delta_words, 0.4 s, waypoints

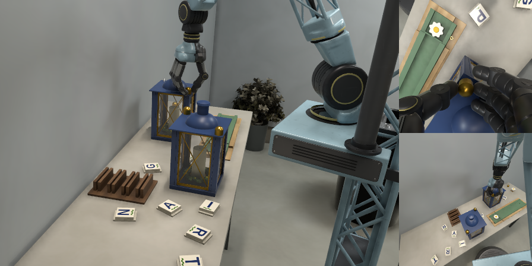R -14 416 1461, 0 100 0, -95 0 -31, 22, tips 0 -23 175, 30 19 177, 0 22 178, -30 21 177. Camera 651, 3 38 92, 100 -7 0

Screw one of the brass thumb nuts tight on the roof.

R away 1 tipaway 0 open 6t500496500i500504500m500504500r500505500
